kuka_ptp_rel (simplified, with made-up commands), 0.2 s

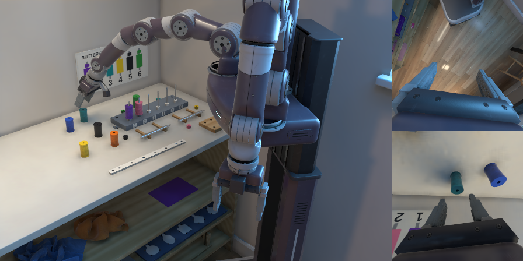R joints 37 79 15 40 0 16 -1, 577 -573 895, 40 -30 -87, 59 81 -1, 54. L joints 61 13 28 129 0 11 -1, 183 402 1038, -1 -1 -100, -87 50 0, 94. Torso joints 845. Base. Camera 471 1184 1704, -19 -85 -48, -98 20 4

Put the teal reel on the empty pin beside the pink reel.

R: PTP_REL {A1 -0.17, A2 4.40, A3 -1.77, A4 -3.17, A5 -0.30, A6 0.55, A7 0.43}
L: PTP_REL {A1 -0.05, A2 0.01, A3 0.00, A4 0.00, A5 -0.03, A6 0.00, A7 0.07}
